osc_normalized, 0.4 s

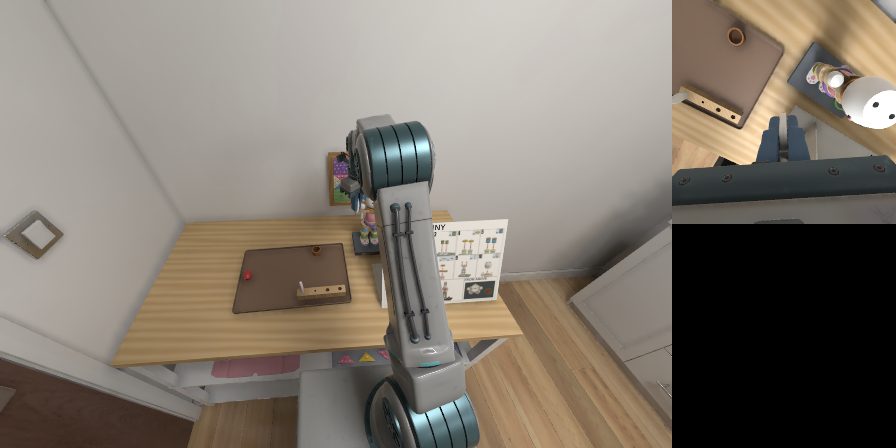R 627 34 1037, -1 -1 -100, 62 -79 0, 7. Base. Camera 5 145 1562, 71 -5 -70, -7 -100 0

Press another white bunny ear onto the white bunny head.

[0.137, -0.129, 0.145, 0.013, -0.001, 0.450, 1.00, 0.000, 0.000, 0.000]
